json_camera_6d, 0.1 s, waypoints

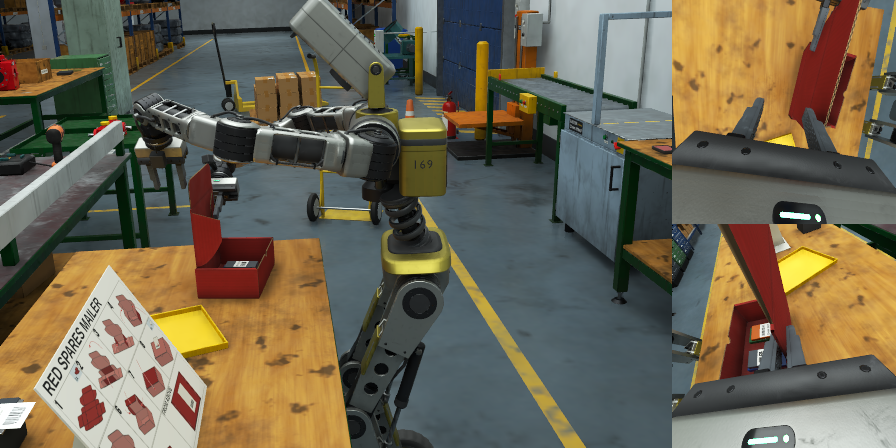R -332 -26 1905, -4 72 -69, -100 2 7, 8. L -404 -99 1728, 6 76 65, 100 -2 -7, 54. Base. Camera 1514, -3 -95 -31
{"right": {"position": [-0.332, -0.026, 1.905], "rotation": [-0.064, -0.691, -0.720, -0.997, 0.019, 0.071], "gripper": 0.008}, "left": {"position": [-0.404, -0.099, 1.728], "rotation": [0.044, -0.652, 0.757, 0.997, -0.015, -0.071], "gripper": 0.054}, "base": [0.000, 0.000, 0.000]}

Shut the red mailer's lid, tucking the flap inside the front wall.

{"right": {"position": [-0.331, -0.026, 1.905], "rotation": [-0.065, -0.691, -0.719, -0.997, 0.014, 0.076], "gripper": 0.000}, "left": {"position": [-0.400, -0.123, 1.779], "rotation": [0.055, -0.503, 0.862, 0.998, -0.009, -0.069], "gripper": 0.054}, "base": [0.000, 0.000, 0.000]}
